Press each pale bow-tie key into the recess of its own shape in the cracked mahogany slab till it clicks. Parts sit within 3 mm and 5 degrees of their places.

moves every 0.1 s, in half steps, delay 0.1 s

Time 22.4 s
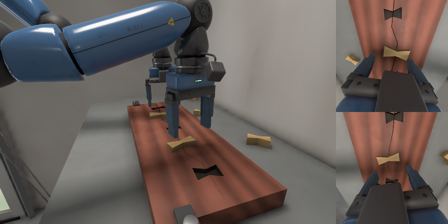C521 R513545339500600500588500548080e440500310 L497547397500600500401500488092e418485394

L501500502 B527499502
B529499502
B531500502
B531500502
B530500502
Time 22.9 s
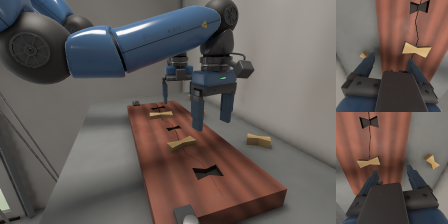C521 R528546347500600500588500548080e455500318 L512547405500600500401500488092e432485401

B528499502
B525499502
B521500501
B517500501
B513500501
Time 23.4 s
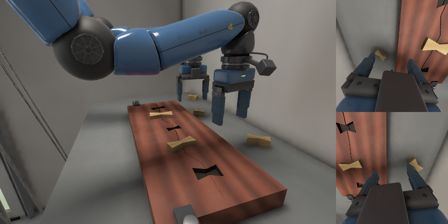C521 R541546354500600500587500549080e468500324 L524548411500600500401500487092e444485407

L497498500 B507500501
hold
hold
hold
hold
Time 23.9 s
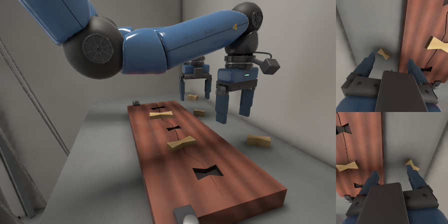C521 R542546355500600500587500549080e469500325 L525547412500600500401500487092e445485408

hold
hold
R508502501500508500500 L480500514
R515502503500518500500 L455498530
R521502503500528500500 L433498544
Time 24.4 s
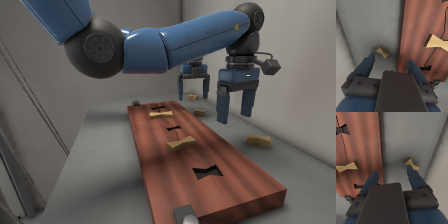C521 R544546355500600500590500543080e471499325 L521547416500600500401500487092e440489410

R528504502500534500500 L419496553
R531506503500536500500 L414498560
R532508504500536500500 L414498560
R532510504500536500500 L416498558
R531510503499536498500 L416498558
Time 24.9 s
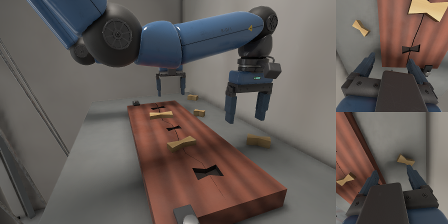C521 R552548356499600500599501510080e479494327 L497547432500600500401500487092e420501414

R528512502500536497500 L413498558
R527514504502536499500 L413498558
R527516504500536500500 L414498560
R525518502500536500500 L414498560
R523520502500534500500 L416500558
